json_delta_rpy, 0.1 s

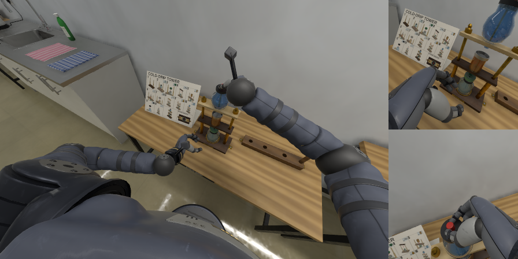R 609 77 1125, 47 62 -62, 79 -61 -1, 6, tips 15 31 124, 16 60 126, 7 45 63, -10 43 56, -22 42 51. L 420 121 911, 47 -61 -64, -79 -62 0, 37, tips 15 -21 124, 24 -73 126, 6 -73 125, -10 -40 66, -22 -39 59. Base. Camera 119 26 1453, 56 21 -80, 35 -94 0

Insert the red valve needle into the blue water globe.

{"right": {"position": {"x": -1.3, "y": -1.7, "z": 0.7}, "grip": 0.08, "thumb": {"thumb_x": 0.1, "thumb_y": -1.7, "thumb_z": 0.1}, "index": {"index_x": -0.1, "index_y": 2.4, "index_z": 0.2}}}
